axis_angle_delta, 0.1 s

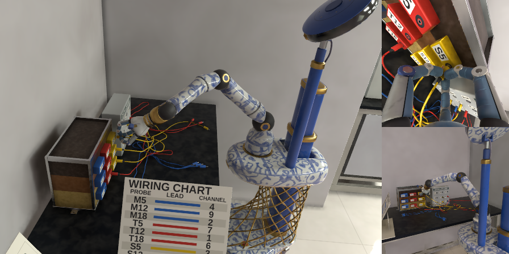R 773 135 188, 80 -16 -58, 12 -91 41, 7, tips 0 -14 132, 6 3 128, -12 7 133. Base. Camera 710 1411 990, -17 -85 -50, -99 15 7

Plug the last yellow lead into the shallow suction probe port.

position: 0.0 0.0 0.0; rotation: -0.16 -0.99 0.00 2.0; gripper: 1.0; thumb: 0.0 -0.2 0.0; index: 0.1 0.1 0.0; middle: -0.1 0.1 0.0
base: 0.0 0.0 0.0
